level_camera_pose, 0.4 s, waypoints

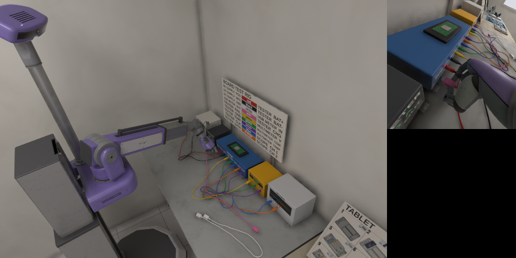R 11 1070 1254, 22 95 25, 50 11 -86, 0, tips 18 34 104, 18 61 105, 7 32 69, -8 29 63, -17 31 56. Base. Camera 1098, -7 57 82, 99 12 0
R503768564522595525550511414000t500500500i500500500m500500500r500500500l500500500 B500500500

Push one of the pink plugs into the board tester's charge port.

R506768565522594525551511415000t501510494i501491495r499500500l501500500
